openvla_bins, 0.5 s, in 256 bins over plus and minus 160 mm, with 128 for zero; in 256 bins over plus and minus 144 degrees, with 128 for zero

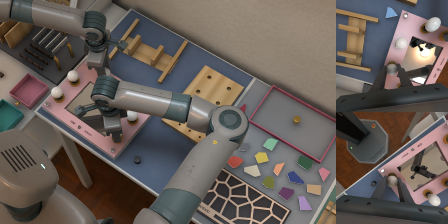R -164 66 1525, 1 47 88, -17 -87 47, 36. L -213 -130 1631, 2 47 88, -16 88 -46, 36. Base. Camera 2226, -2 -47 -88

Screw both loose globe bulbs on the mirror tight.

128 129 128 129 154 176 65 128 129 129 129 149 168 65 128 128 128
